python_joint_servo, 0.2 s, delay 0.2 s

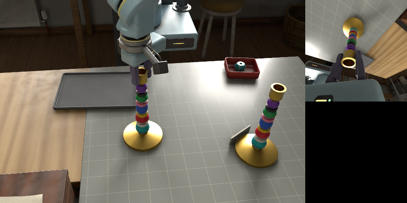R joints -4 53 -30 46 -8 103 90, 724 -69 213, 1 0 -100, 66 -75 0, 30. Torso joints 449. Camera 1293 -91 656, -74 8 -67, 10 100 0
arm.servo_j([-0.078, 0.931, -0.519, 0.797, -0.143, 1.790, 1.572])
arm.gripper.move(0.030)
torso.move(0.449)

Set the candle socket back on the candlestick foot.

arm.servo_j([-0.162, 0.930, -0.732, 0.896, 0.019, 1.779, 2.329])
arm.gripper.move(0.000)
